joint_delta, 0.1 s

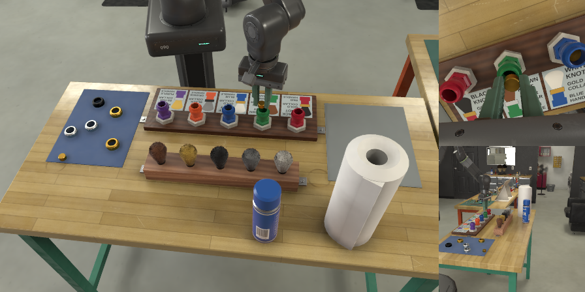R joints -32 46 92 0 42 57, 501 201 874, 0 0 -100, -42 -91 0, 18. Torso joints 482. Camera 1212 88 1566, -64 -1 -77, 6 100 -6

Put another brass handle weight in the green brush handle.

R496502498504501493495
